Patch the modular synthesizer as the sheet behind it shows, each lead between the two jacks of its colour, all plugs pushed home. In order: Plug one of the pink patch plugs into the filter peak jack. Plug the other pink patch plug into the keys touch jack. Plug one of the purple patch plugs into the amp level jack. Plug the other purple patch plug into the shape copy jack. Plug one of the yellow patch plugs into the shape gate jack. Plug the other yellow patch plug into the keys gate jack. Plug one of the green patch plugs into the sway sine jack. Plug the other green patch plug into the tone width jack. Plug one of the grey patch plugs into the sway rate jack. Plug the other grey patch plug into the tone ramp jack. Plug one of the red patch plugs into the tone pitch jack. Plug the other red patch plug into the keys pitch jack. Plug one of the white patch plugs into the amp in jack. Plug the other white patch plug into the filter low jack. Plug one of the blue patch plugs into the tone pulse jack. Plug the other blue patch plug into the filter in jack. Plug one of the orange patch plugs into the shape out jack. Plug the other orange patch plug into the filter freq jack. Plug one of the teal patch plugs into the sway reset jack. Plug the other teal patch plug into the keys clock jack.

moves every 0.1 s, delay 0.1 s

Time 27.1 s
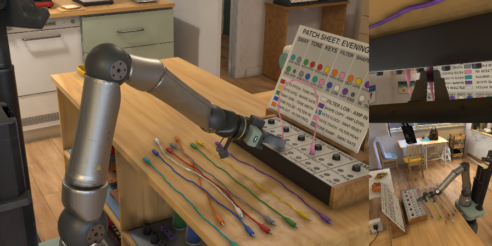C523 R569650573589540522476500597011e457576514

R500503500499500503510
R500502500500500502507
R500500500500500501500
hold
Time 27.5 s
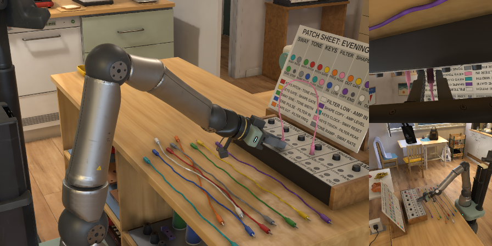C523 R569650573588542522476500597018e457576514

R499499500
R493496498
R485492496
R475487489
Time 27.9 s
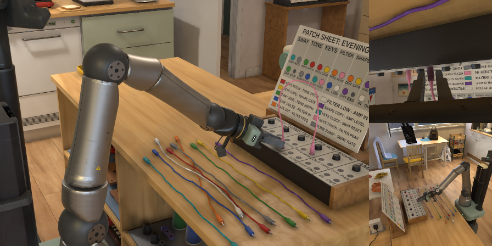C523 R567649572588543522476500597018e456576513

R470483483498499501500
R479486482494496503500
R493494484491493505500
R500497484490492505500
